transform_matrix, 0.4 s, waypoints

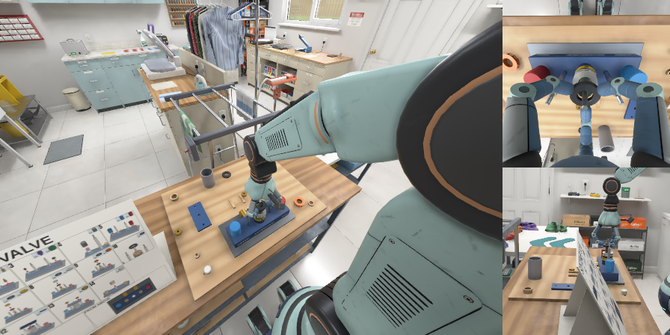R 297 -33 140, 0 0 -100, 51 86 0, 38, tips 0 -29 132, 23 13 131, -23 13 132. Base. Camera 43 165 634, 60 -39 -69, -55 -84 0
matrix: -0.861 0.509 -0.002 0.297 0.509 0.861 0.001 -0.033 0.002 0.000 -1.000 0.140; gripper: 0.038; thumb: 0.000 -0.029 0.132; index: 0.023 0.013 0.131; middle: -0.023 0.013 0.132
base: 0.000 0.000 0.000

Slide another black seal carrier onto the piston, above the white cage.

matrix: -0.861 0.509 0.000 0.297 0.509 0.861 0.000 -0.033 0.001 0.000 -1.000 0.129; gripper: 0.023; thumb: 0.000 -0.019 0.128; index: 0.008 0.005 0.122; middle: -0.009 0.005 0.123
